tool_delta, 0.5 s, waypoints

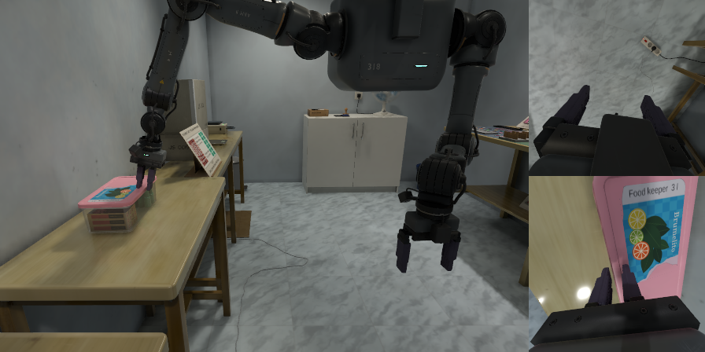R -393 304 917, -26 97 -1, -96 -26 -5, 22. L 357 394 590, 0 100 0, -100 0 -5, 94. Base. Camera 408, 0 29 96, 100 1 0

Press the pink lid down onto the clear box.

R500532483511500500500 L500500500 B500500500
